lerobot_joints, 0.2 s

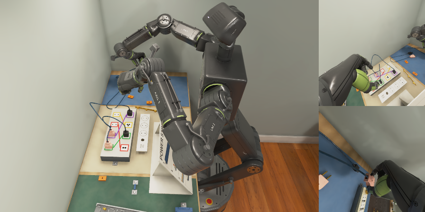R joints 103 27 -130 68 104 -111 117, 456 -318 931, -56 8 -83, -13 -99 -1, 16, tips 12 25 124, 16 68 125, 7 45 62, -10 42 55, -22 42 51. L joints 136 72 -98 126 103 -72 62, 379 199 1189, -1 -36 -93, -100 7 -2, 28, tips 15 -17 124, 15 -77 125, 6 -43 75, -10 -40 66, -22 -39 60. Torso joints 412. Base. Camera 161 869 1768, 11 -71 -70, -99 -16 1
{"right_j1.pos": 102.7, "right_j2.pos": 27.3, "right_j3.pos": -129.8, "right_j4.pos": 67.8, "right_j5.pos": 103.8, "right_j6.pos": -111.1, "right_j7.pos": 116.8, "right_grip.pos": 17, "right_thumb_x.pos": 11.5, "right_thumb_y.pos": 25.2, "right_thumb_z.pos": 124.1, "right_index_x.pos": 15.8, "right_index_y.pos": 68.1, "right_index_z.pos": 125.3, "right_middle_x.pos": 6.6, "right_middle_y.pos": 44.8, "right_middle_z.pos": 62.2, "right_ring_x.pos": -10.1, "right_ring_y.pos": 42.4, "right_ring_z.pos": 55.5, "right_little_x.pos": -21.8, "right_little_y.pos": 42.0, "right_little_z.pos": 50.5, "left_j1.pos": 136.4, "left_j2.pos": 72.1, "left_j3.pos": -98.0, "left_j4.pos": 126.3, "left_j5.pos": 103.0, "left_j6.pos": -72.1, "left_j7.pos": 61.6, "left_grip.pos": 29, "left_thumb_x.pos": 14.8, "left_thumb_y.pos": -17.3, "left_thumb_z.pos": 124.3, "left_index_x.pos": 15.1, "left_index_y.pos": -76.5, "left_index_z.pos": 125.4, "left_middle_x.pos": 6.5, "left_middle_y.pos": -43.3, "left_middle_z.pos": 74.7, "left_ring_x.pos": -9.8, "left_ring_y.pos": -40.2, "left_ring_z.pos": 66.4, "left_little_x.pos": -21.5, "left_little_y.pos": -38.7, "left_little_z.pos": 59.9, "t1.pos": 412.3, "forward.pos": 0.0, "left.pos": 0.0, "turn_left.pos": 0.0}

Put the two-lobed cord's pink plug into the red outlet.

{"right_j1.pos": 111.2, "right_j2.pos": 28.8, "right_j3.pos": -128.3, "right_j4.pos": 77.2, "right_j5.pos": 102.2, "right_j6.pos": -114.8, "right_j7.pos": 115.2, "right_grip.pos": 1, "right_thumb_x.pos": 15.5, "right_thumb_y.pos": 53.2, "right_thumb_z.pos": 115.1, "right_index_x.pos": 19.4, "right_index_y.pos": 41.1, "right_index_z.pos": 115.4, "right_middle_x.pos": 6.6, "right_middle_y.pos": 44.9, "right_middle_z.pos": 62.1, "right_ring_x.pos": -10.3, "right_ring_y.pos": 42.6, "right_ring_z.pos": 55.4, "right_little_x.pos": -21.3, "right_little_y.pos": 41.6, "right_little_z.pos": 51.0, "left_j1.pos": 133.8, "left_j2.pos": 64.3, "left_j3.pos": -98.1, "left_j4.pos": 125.7, "left_j5.pos": 101.3, "left_j6.pos": -65.8, "left_j7.pos": 68.8, "left_grip.pos": 29, "left_thumb_x.pos": 14.9, "left_thumb_y.pos": -16.6, "left_thumb_z.pos": 124.3, "left_index_x.pos": 15.1, "left_index_y.pos": -76.1, "left_index_z.pos": 125.3, "left_middle_x.pos": 6.5, "left_middle_y.pos": -43.4, "left_middle_z.pos": 73.9, "left_ring_x.pos": -9.9, "left_ring_y.pos": -40.4, "left_ring_z.pos": 66.1, "left_little_x.pos": -21.3, "left_little_y.pos": -38.7, "left_little_z.pos": 59.6, "t1.pos": 411.7, "forward.pos": 0.0, "left.pos": 0.0, "turn_left.pos": 0.0}
